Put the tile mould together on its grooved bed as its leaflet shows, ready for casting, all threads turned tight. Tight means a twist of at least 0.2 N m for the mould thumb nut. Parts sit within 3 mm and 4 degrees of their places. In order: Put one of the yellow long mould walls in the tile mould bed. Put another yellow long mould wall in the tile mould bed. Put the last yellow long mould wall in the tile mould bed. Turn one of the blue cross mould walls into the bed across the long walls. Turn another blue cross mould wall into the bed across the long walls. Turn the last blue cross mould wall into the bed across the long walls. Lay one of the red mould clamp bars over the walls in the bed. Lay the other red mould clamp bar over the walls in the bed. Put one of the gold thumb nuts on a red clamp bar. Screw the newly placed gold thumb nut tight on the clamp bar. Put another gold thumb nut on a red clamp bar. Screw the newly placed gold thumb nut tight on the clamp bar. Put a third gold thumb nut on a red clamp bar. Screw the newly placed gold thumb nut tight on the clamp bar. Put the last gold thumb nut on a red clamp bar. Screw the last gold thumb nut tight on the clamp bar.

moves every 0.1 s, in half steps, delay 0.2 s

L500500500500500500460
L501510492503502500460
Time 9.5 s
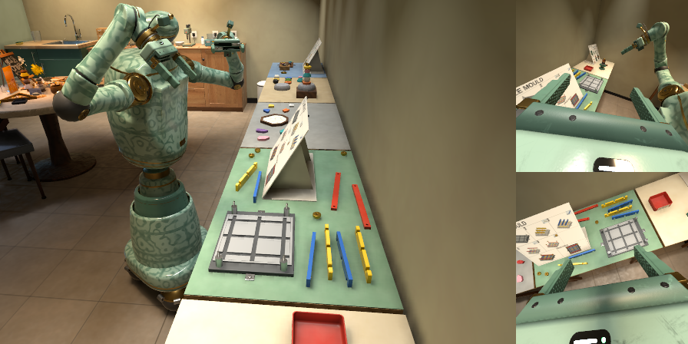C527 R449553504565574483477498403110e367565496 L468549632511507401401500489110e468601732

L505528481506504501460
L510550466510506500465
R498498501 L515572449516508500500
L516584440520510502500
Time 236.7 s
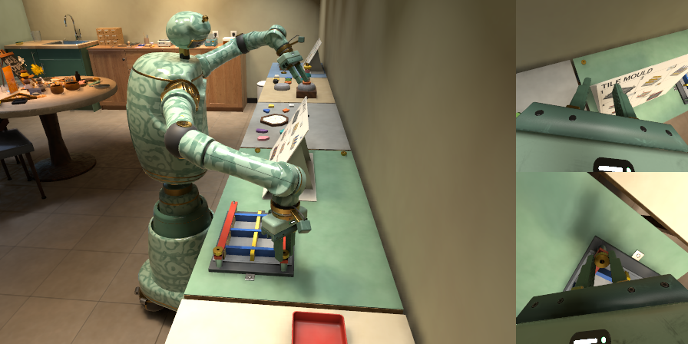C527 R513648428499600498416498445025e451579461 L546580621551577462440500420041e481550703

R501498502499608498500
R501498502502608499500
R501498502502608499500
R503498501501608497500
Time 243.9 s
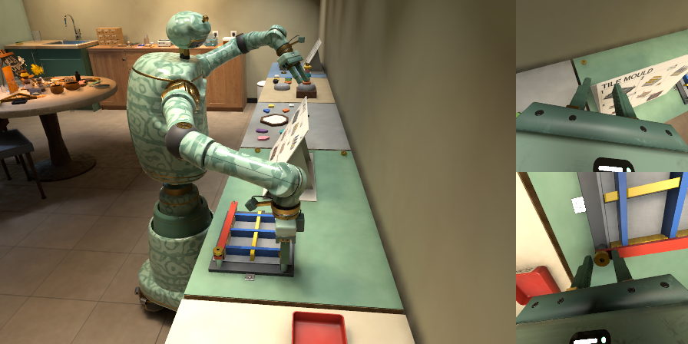C527 R514648428499600499495501600035e451580461 L546580621551577462440500420041e481550703

R500500500498400501500
R500500500500400500500
R500498500500400500500
R498498501500400500500
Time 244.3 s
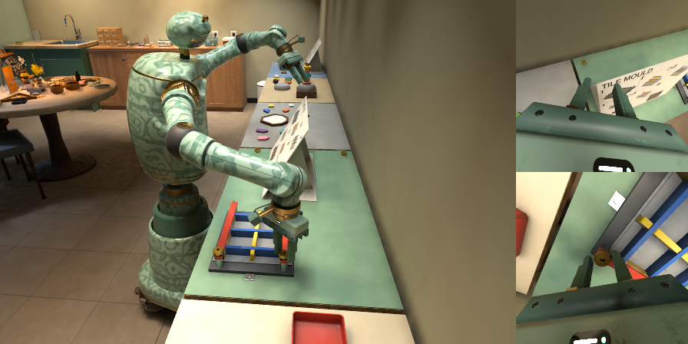C527 R514648428499600499427500568035e451580461 L546580621551577462440500420041e481550703

R498500501500400500500
R499500498500400500500
R500498500500400500500
R500498500500400500500
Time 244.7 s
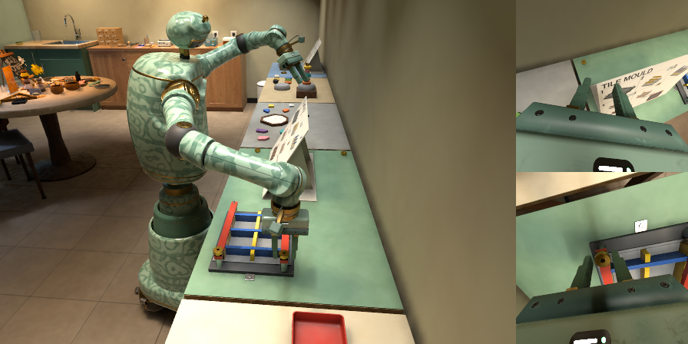C527 R514648428499600499400499499035e451580461 L546580621551577462440500420041e481550703

R500498500500400500500
R498500501500400500500
R498500501500400500500
R499498498500400500500
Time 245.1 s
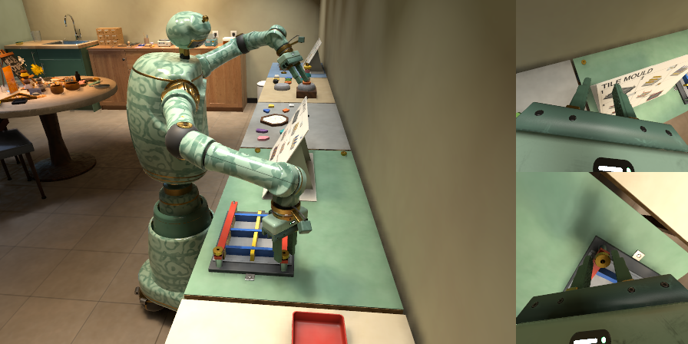C527 R514648428499600499429498430035e451580461 L546580621551577462440500420041e481550703

R500498500500400500500
R498500501500400500500
R500498500500400500500
R500498500500400500500
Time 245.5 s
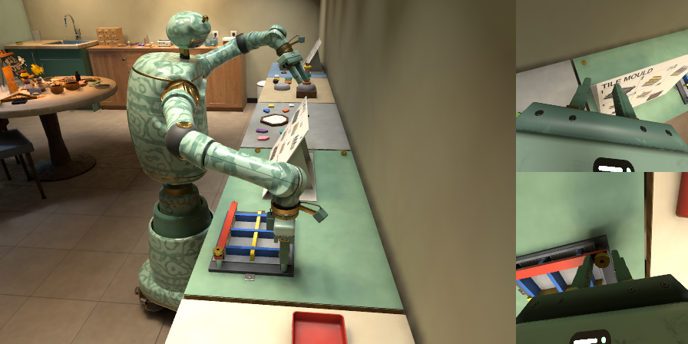C527 R514648428499600499498499400035e451580461 L546580621551577462440500420041e481550703

R500500500500404500500
R497498499500420500500
R498498501500438500500
R498498501500466500500
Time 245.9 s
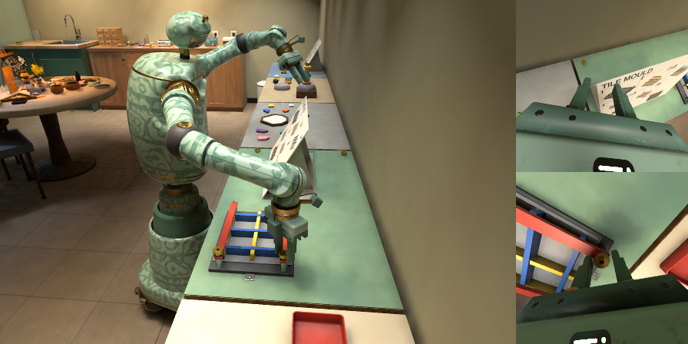C527 R514648428499600499567500425035e451580461 L546580621551577462440500420041e481550703

R500500500
hold
hold
hold
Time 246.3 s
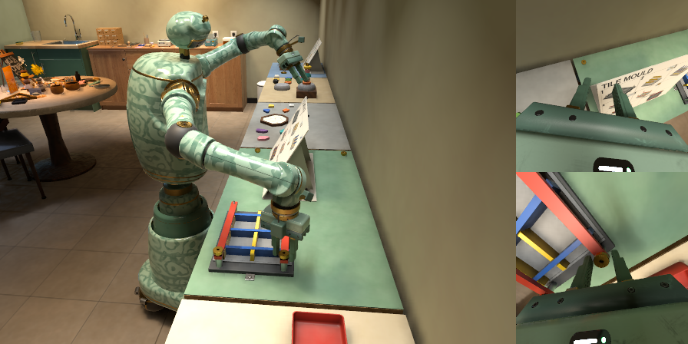C527 R514648428499600499585500448035e451580461 L546580621551577462440500420041e481550703

hold
R498498501500526500465
R498498501500554500500
R502498499499578498500
R502498499499598498500
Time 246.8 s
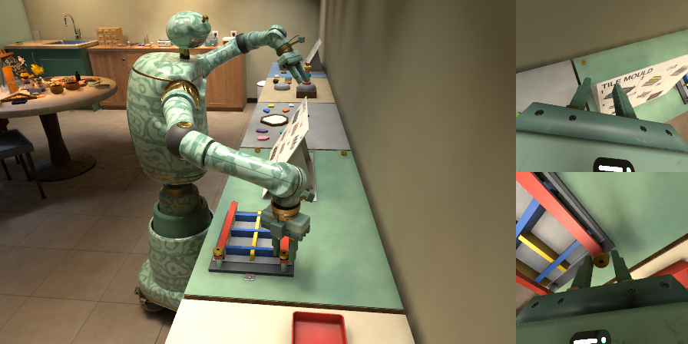C527 R513648428498600499581501441025e451580461 L546580621551577462440500420041e481550703

R500498500499606498500
R500498500499608498500
R500498500500608500500
R500498500500608500500
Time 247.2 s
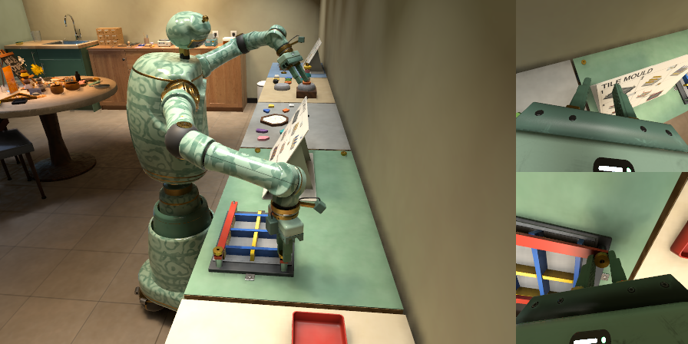C527 R514648428499600499524499403024e451579461 L546580621551577462440500420041e481550703

R500498500500608500500
R500498500500608500500
R500498500500608500500
R501498502499608498500
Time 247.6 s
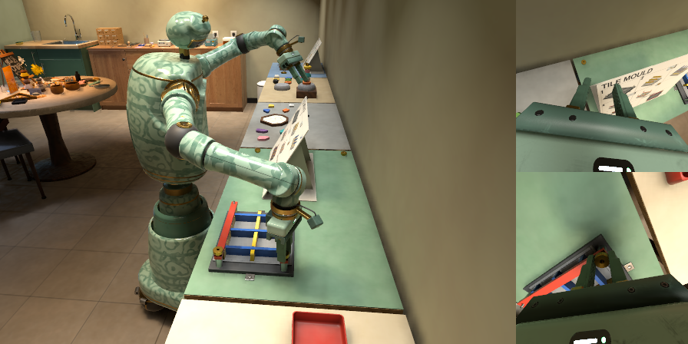C527 R514648428499600499445499416024e451580461 L546580621551577462440500420041e481550703

R501498502499608498500
R501498502500608500500
R501498502502608499500
R501498502502608499500
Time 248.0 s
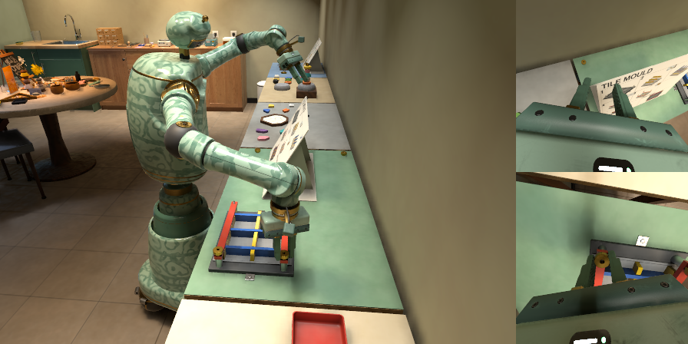C527 R513648428499600498401499484024e451579461 L546580621551577462440500420041e481550703

R501498502502608499500
R503498501499604498500
R500500500500458500500
hold
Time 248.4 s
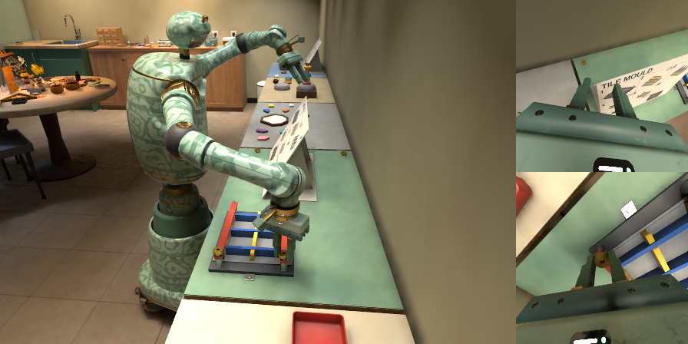C527 R513648428499600499420500560025e451580461 L546580621551577462440500420041e481550703

hold
hold
hold
R499498498498512501500
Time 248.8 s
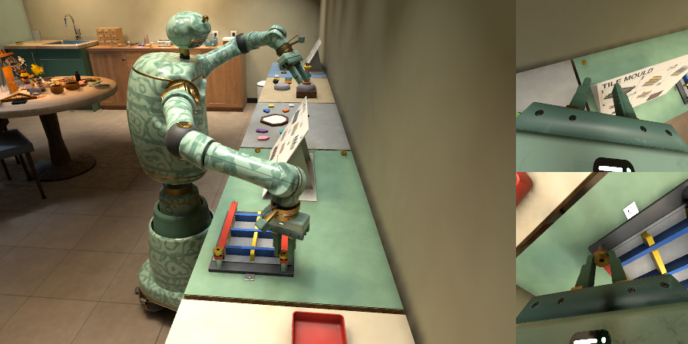C527 R514648428499600499411499546025e451580461 L546580622551577462440500420041e481550703

R498498497498528501500
R499498498499538498500
R499498498499542498500
R500498500500534500500
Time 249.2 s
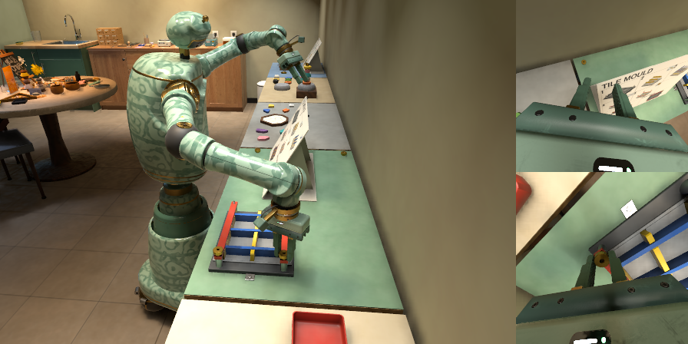C527 R513648428498600499416499554025e451580461 L546580621551577462440500420041e481550703

R500498500500524500500
R500500500500518500500
R500500500500516500500
R500500500500516500500
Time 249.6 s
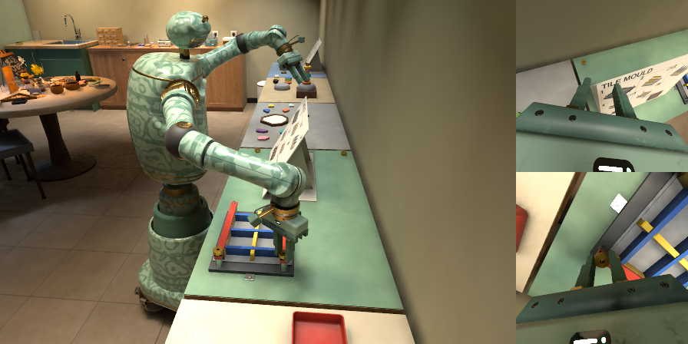C527 R513648428498600498432500573025e451579461 L546580621551577462440500420041e481550703

R500500500500518500500
R500500500500528500500
R500500500499540498500
R500500500499546498500
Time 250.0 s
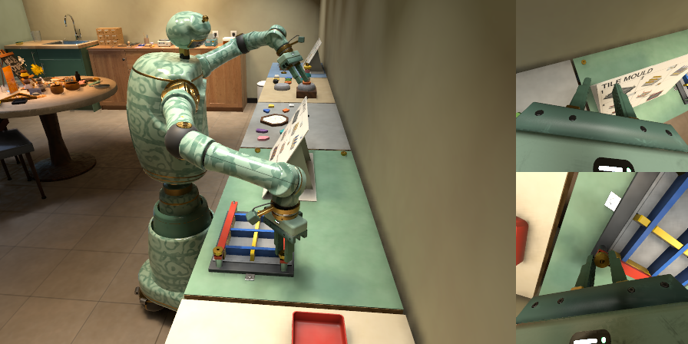C527 R513648428498600499441500581025e451580461 L546580621551577462440500420041e481550703

R499498498500546500500
R499498498500536500500
R500498500500522500500
R500498500500516500500
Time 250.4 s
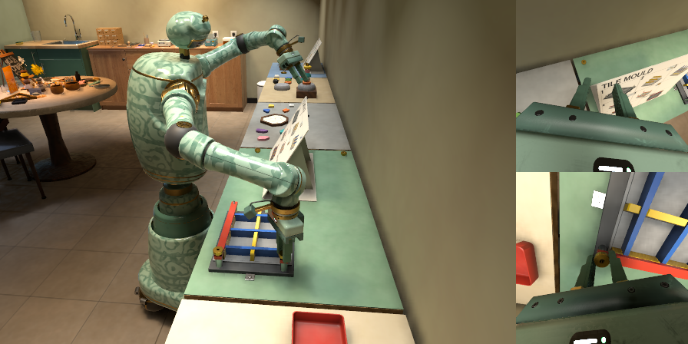C527 R513648428498600498469501595025e451580461 L546580621551577462440500420041e481550703

R500498500500516500500
R500498500499516498500
R499500498499518498500
R499500498500524500500
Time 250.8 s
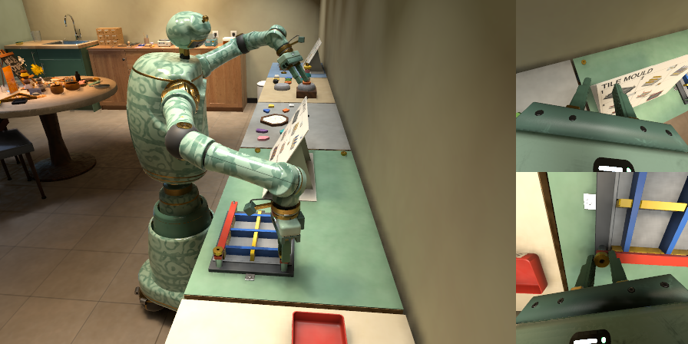C527 R513648428498600499483501598025e451580461 L546580621551577462440500420041e481550703

R500500500500530500500
R500498500500520500500
hold
hold
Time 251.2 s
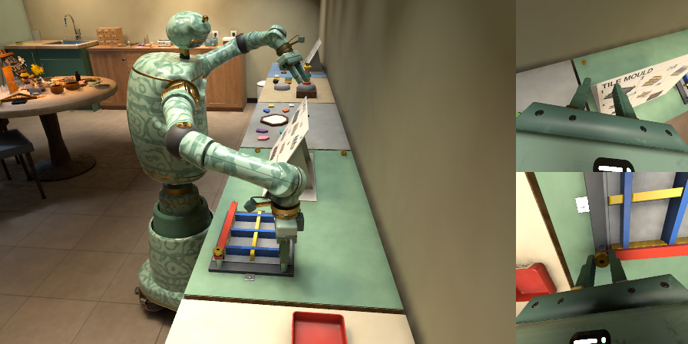C527 R513648428498600499500501600025e451580461 L546580621551577462440500420041e481550703

hold
hold
R499498498
R498498497
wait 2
R498496497499502498522
R497492499
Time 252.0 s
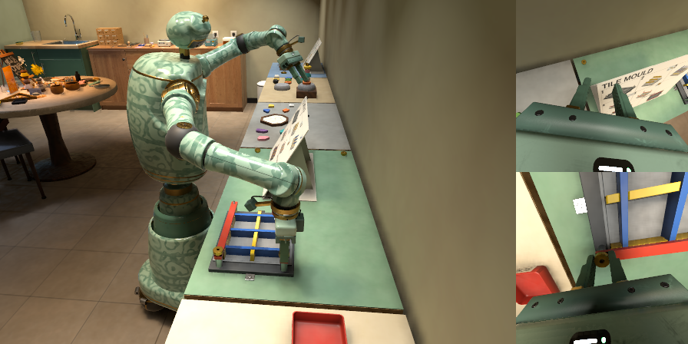C527 R513648428498600499503501600024e451580461 L546580621551577462440500420041e481550703

R496480505500500500500
R498470518
R496466548500490500500
R493474579500480500500
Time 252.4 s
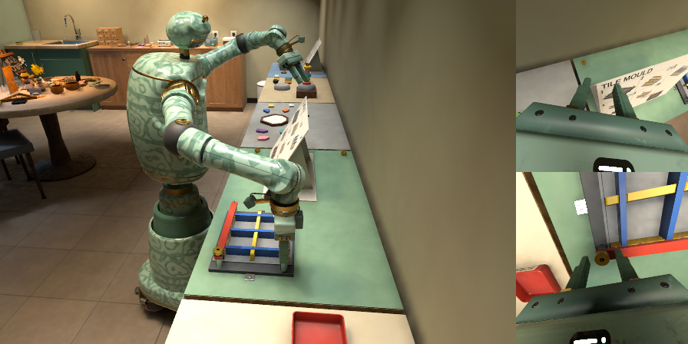C527 R513645428499600498503502600046e450578461 L546580621551577462440500420041e481550703

R489484596500472500500
R490492598502466499500
R491498595503464501500
R490500590501462502500
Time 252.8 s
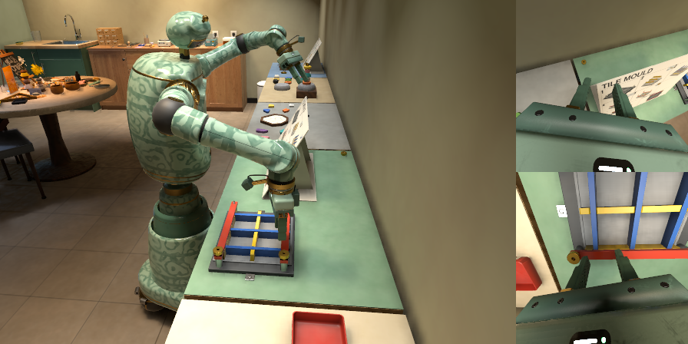C527 R512640445499600497487503599046e446564461 L546580621551577462440500420041e481550703

R491502588500462500500e493496500
R491502588502462499500e494502499
R490502583503464501500
R489502582503464501500
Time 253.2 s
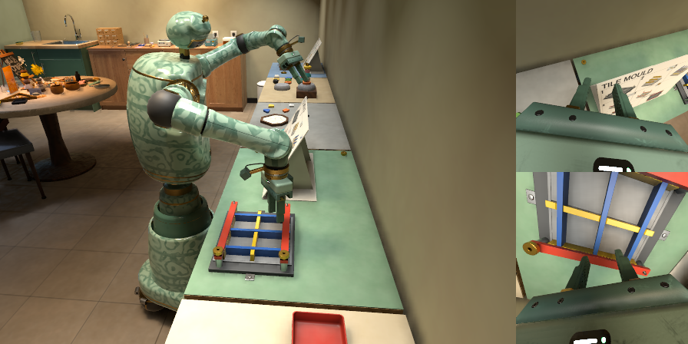C527 R510641465500600497459502591046e443559462 L546580621551577462440500420041e481550703

R488502580502464499500
R486500577500464500500
R485498575500462500500
R482496574500462500500
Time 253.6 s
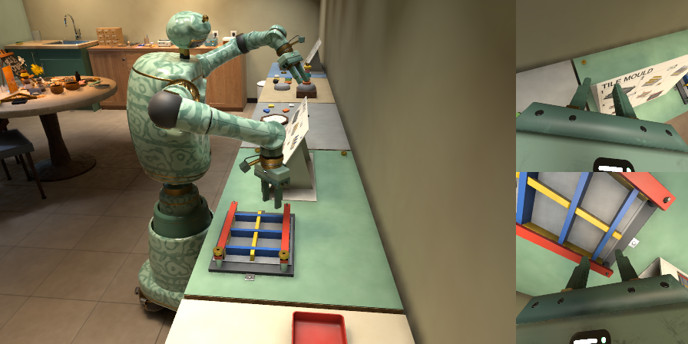C527 R508641483500600498436502577046e443559462 L546580621551577462440500420041e481550703

R479496574500464500500
R480496571501466502500
R480494571501464502500
R480494568502464499500
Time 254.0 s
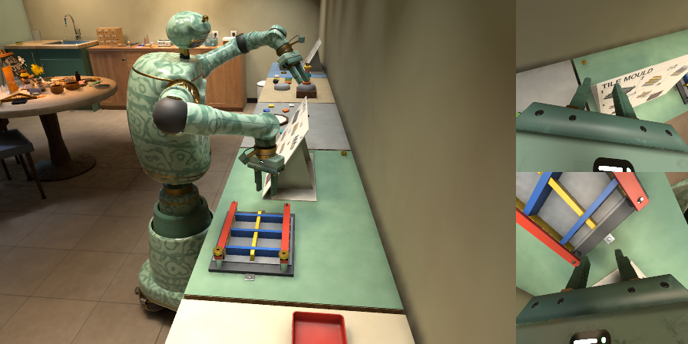C527 R504640499501600498417502556046e446563461 L546580621551577462440500420041e481550703

R481496570502464499500
R483498569501464502500
R486500569501464502500
R493502572500464500500
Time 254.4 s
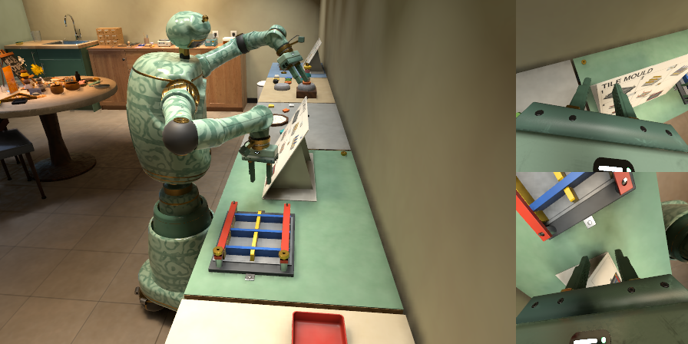C527 R500639515501600499405501531046e450577461 L546580621551577462440500420041e481550703

R495502573500464500500
R498504573500464500500
R500506572500464500500e571524542
R501508571500464500500e571508542
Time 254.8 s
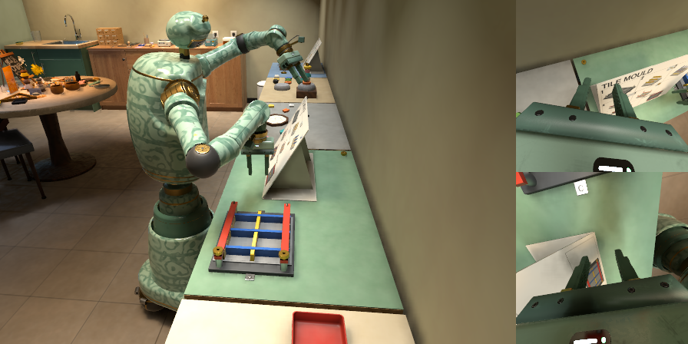C527 R498640531501600499400501504046e461597468 L546580621551577462440500420041e481550703

R504508572500464500500e570502545
R504508572500464500500e568498548
R504508572500464500500e566494550
R503508573501464502500e564492553
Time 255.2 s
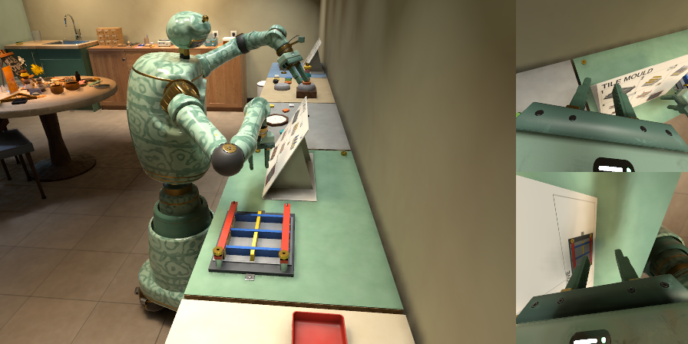C527 R499642546501600499403501476046e477601477 L546580621551577462440500420041e481550703

R503506573503464501500
R504506574503464501500e554498563
R502508575500464500500e552494568
R500506577500464500500e546494570
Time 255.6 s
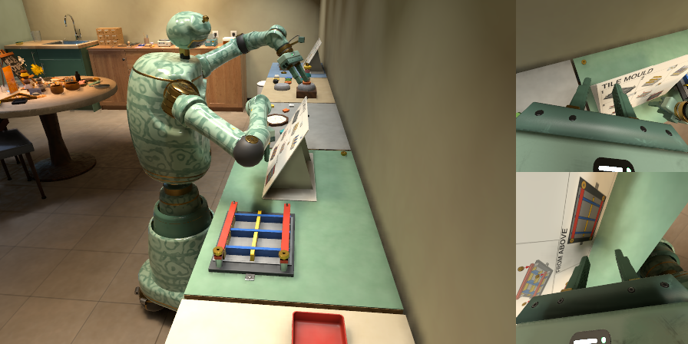C527 R500644562501600499413500450046e491600490 L546580621551577462440500420041e481550703

R499506578502464499500
R498506576503464501500
R497506579501464502500
R496504582500464500500
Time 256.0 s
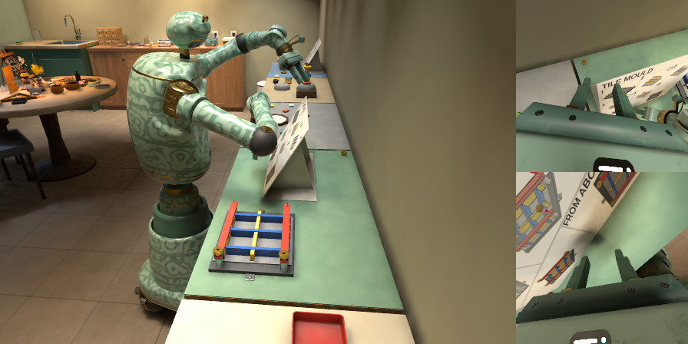C527 R500646579501600499431500428046e502599506 L546580621551577462440500420041e481550703

R496504584502464499500
R494502585502464499500
R492504587503464501500
R492504589503464501500
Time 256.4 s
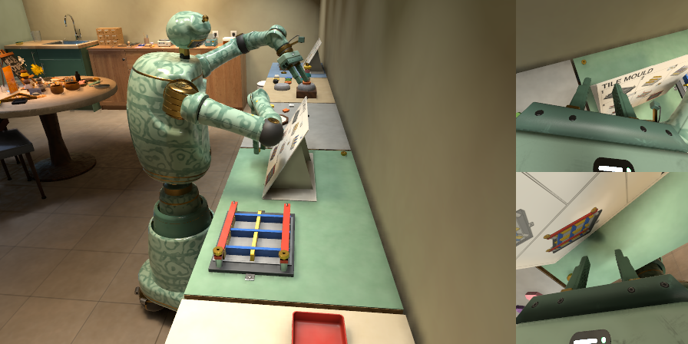C527 R499647598501600499453500412046e508598524 L546580621551577462440500420041e481550703

R493502591500466500500
R492502587500468500500
R494502567502476499500
R495500544502484499500
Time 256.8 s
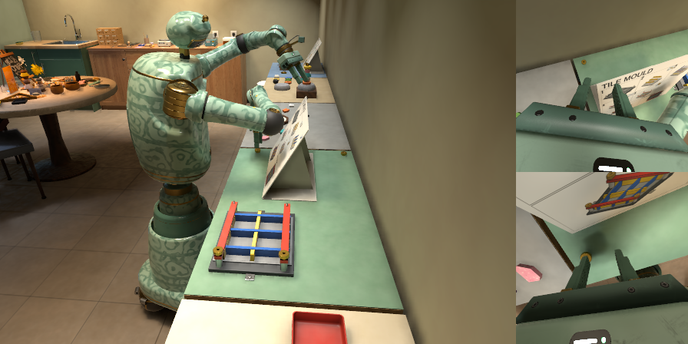C527 R498648617500600499479499402046e510596544 L546580621551577462440500420041e481550703

R498500523
R499500506503498501500
hold
R499498498
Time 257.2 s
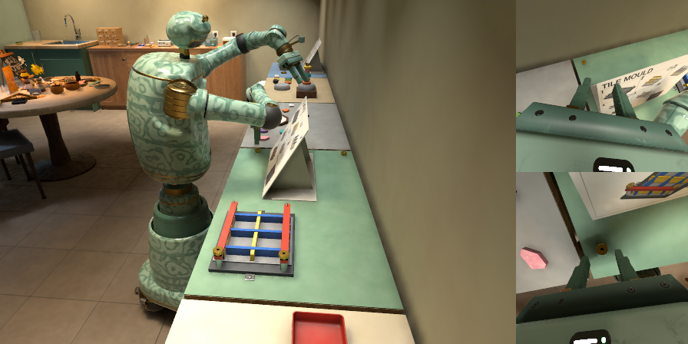C527 R497648626501600499489499401046e508595555 L546580621551577462440500420041e481550703

hold
hold
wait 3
R500500500
hold
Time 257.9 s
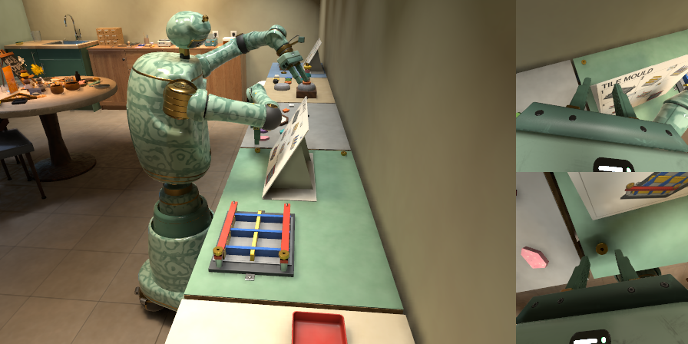C527 R497648626500600500489500401046e508595554 L546580621551577462440500420041e481550703

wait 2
R498514501
R498532501
R498542501
R498544501e496516501
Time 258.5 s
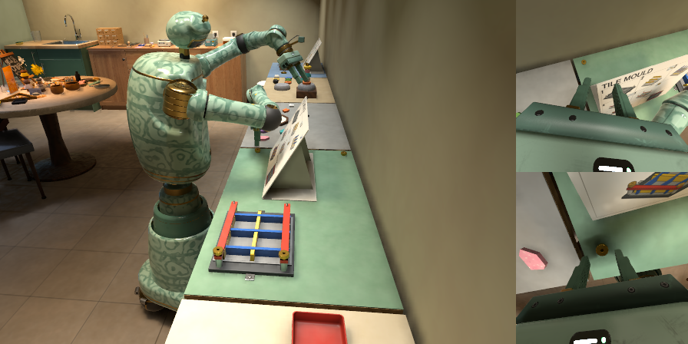C527 R497651626500600500489500401046e508596554 L546580621551577462440500420041e481550703

R500536500
R500526500
R499514498
hold
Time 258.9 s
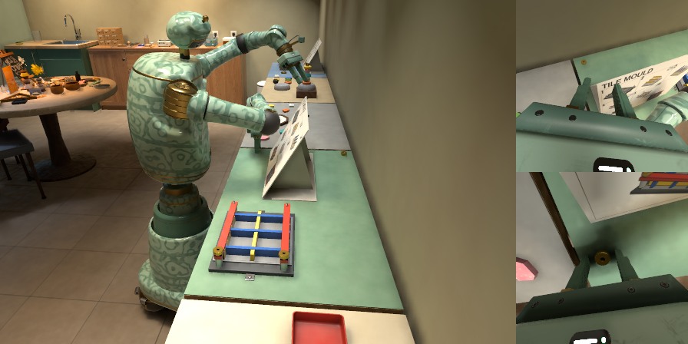C527 R497660626500600500489500401046e507600554 L546580621551577462440500420041e481550703

hold
R498498501500500500460
R498500501500500500460
R500500500500500500460
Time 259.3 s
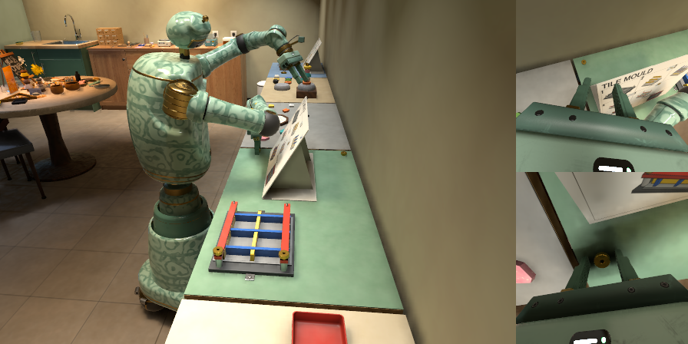C527 R497661626500600500489500401046e507601554 L546580621551577462440500420041e481550703

R500500500500500500490
R500500500500500500490
R500500500500500500490
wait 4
R499480498
R499460496
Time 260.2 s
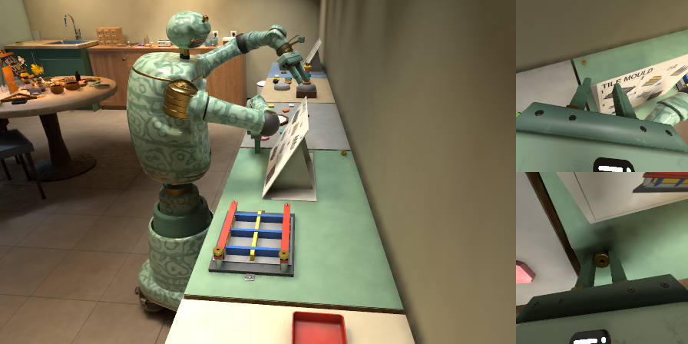C527 R497661626500600500489500401025e507601554 L546580621551577462440500420041e481550703

R501442476500504500500
R503432450500510500500
R506442426500516500500
R509458408498518501500
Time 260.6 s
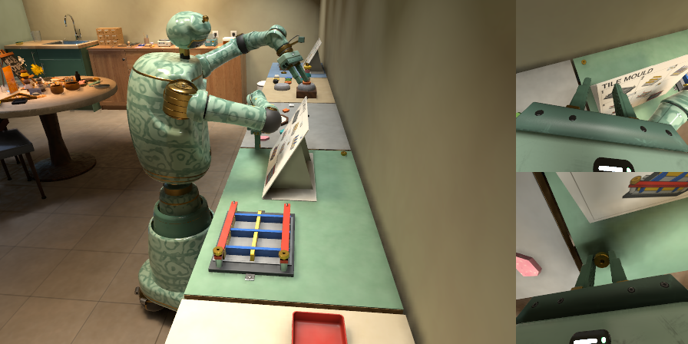C527 R498653624500600500488500401025e509596552 L546580622551577462440500420041e481550703

R509470398498520501500
R508478396498520501500
R508482396498522501500
R510486395498522501500
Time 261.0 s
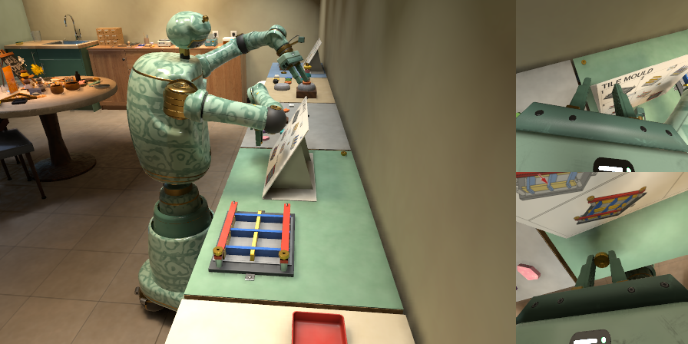C527 R500643605501600501475501403025e511591533 L546580621551577462440500420041e481550703

R510488395498522501500
R507488395498524501500
R507488395498524501500
R510490395498524501500
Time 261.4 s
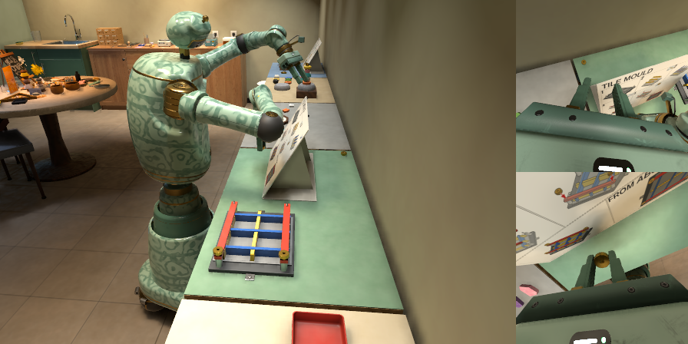C527 R502640582500600501459501409025e506589510 L546580621551577462440500420041e481550703

R507492395498524501500
R504490394499524498500
R500490395499524498500
R497488394498524501500
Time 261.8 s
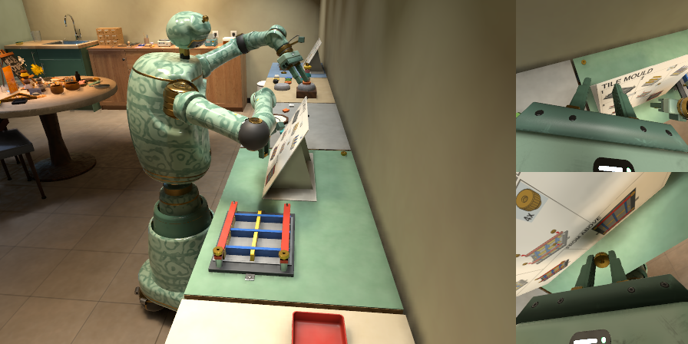C527 R504638560500600501443501418025e494587488 L546580621551577462440500420041e481550703

R497488394498524501500
R495490395498524501500
R501494396498524501500
R508496396500524500500
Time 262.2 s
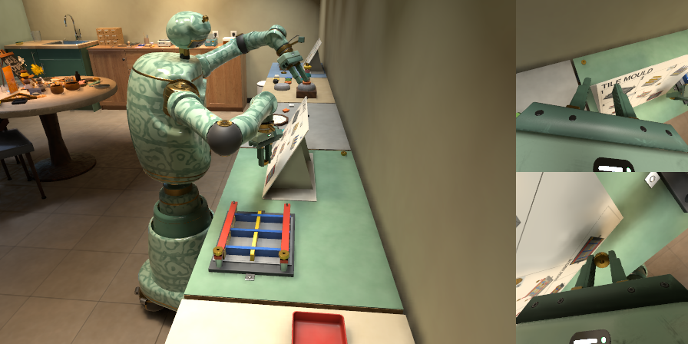C527 R504635537501600501429501429025e474582470 L546580621551577462440500420041e481550703

R518500397500522500500
R526504401500522500500
R538512405499520498500
R547518411497518499500
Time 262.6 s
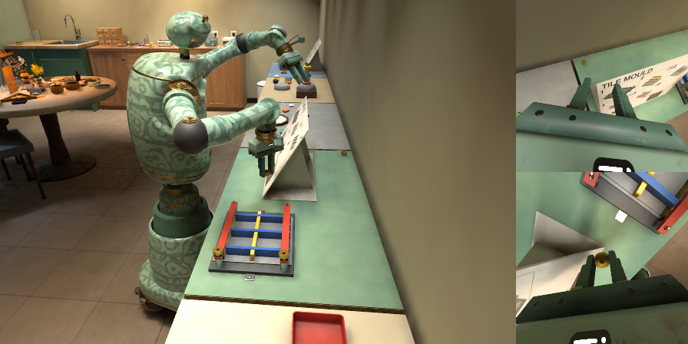C527 R506634514500600501418500443025e454577462 L546580621551577462440500420041e481550703

R551524428498518501500
R552530444499514498500
R536530464499508498500
R515526483499504498500
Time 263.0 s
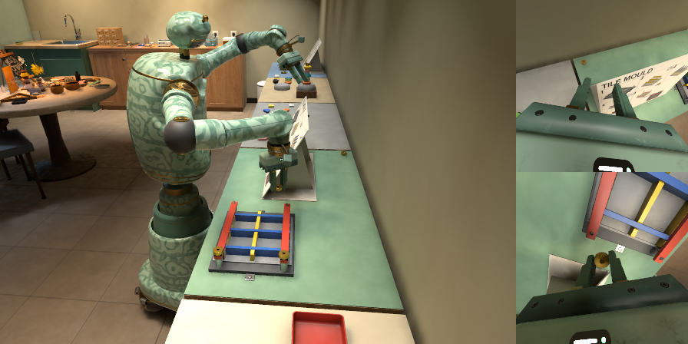C527 R515638495499600501410500456025e451576461 L546580621551577462440500420041e481550703

R503516493
hold
hold
hold
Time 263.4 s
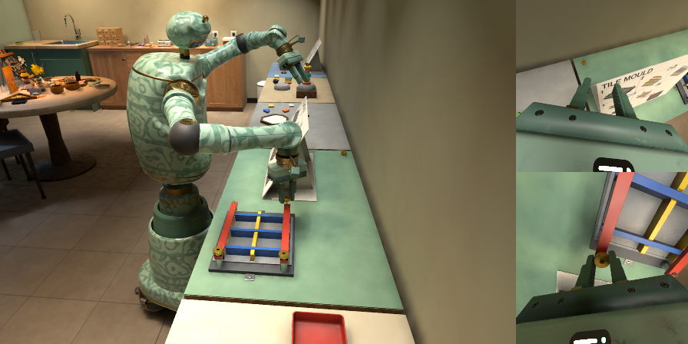C527 R520644489500600500409500460025e454578462 L546580621551577462440500420041e481550703

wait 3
R501500502
R502504503498500501500
R502508503
R501508502
R500508500
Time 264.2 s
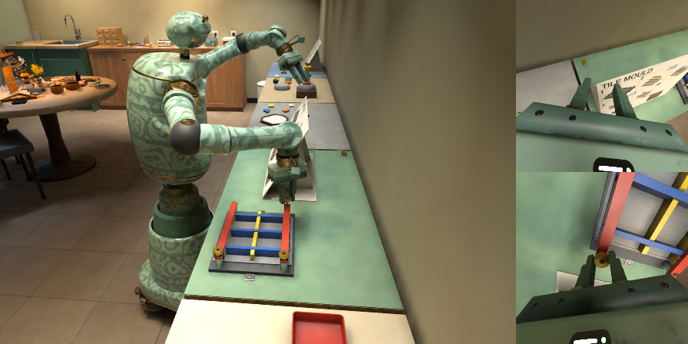C527 R520645489500600500409500460025e454578462 L546580621551577462440500420041e481550703

R498508501
R498508501
R500510500
R500510500
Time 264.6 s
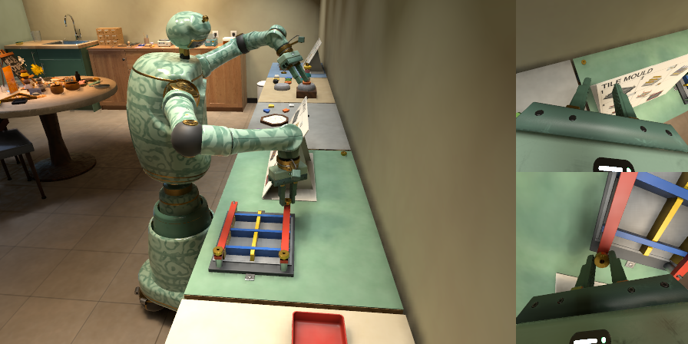C527 R520647490500600499409499460025e455579462 L546580621551577462440500420041e481550703

R500514500
R500500500
hold
hold
